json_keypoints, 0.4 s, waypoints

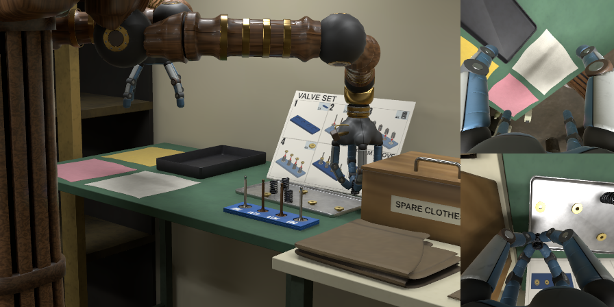R 726 -431 909, 0 0 -100, 71 70 0, 19, tips 0 -19 179, 20 0 178, 0 19 179, -18 0 179. L 586 199 1094, 0 0 -100, 0 -100 0, 195, tips 0 110 179, 110 0 179, 0 -110 179, -110 0 179. Base. Camera -951 -1441 1377, 74 64 -20, 66 -75 0
{"right": {"points": [725.8, -430.2, 1028.9, 711.9, -444.4, 909.0, 739.4, -417.2, 908.8], "thumb": [0.0, -19.1, 178.6], "index": [20.2, 0.2, 178.2], "middle": [-0.2, 19.2, 178.7], "ring": [-18.3, 0.0, 179.1]}, "left": {"points": [586.3, 199.6, 1213.6, 585.7, 91.4, 1094.0, 586.7, 306.8, 1093.2], "thumb": [0.0, 109.7, 178.9], "index": [109.8, 0.0, 178.8], "middle": [0.0, -109.8, 178.8], "ring": [-109.8, 0.0, 178.8]}, "base": [0.0, 0.0, 0.000]}

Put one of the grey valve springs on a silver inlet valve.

{"right": {"points": [599.1, -419.6, 1103.5, 590.2, -428.4, 983.6, 607.1, -411.7, 983.5], "thumb": [0.0, -11.8, 174.6], "index": [8.8, 0.4, 172.1], "middle": [-0.4, 7.7, 172.6], "ring": [-6.5, 0.0, 173.1]}, "left": {"points": [586.4, 199.4, 1214.4, 586.0, 91.4, 1094.8, 587.0, 306.8, 1094.1]}, "base": [0.0, 0.2, 0.000]}
